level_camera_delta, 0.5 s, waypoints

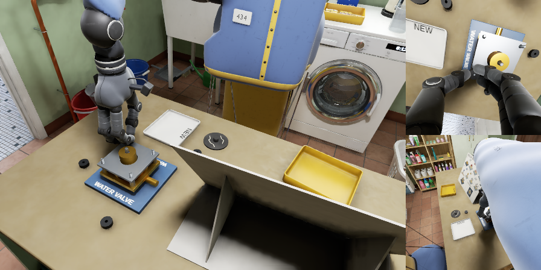R -177 454 516, 1 100 -1, -32 0 -95, 8, tips 0 -17 176, 15 9 175, -15 18 178. Camera 552, 2 66 75, 100 -3 0

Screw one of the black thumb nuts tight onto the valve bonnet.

R497494501501501501505t500497500i500503500m500503500
